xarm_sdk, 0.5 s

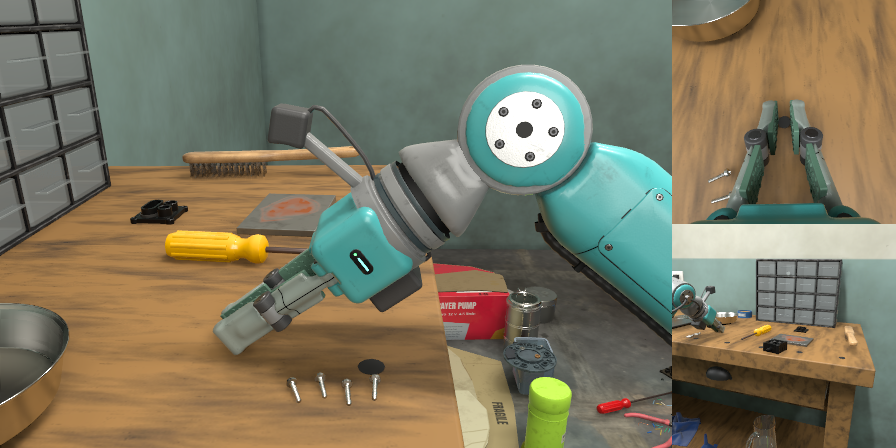R 928 -155 18, 81 2 -59, 2 -100 0, 11. Camera 822 208 230, 9 -93 -34, -100 -9 -3
arm.set_servo_cartesian([927.6, -155.2, 18.5, 179.8, -53.9, 1.3])
arm.set_gripper_position(98)

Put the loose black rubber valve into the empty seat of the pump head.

arm.set_servo_cartesian([926.3, -158.5, 40.8, 179.6, -53.3, 1.5])
arm.set_gripper_position(72)
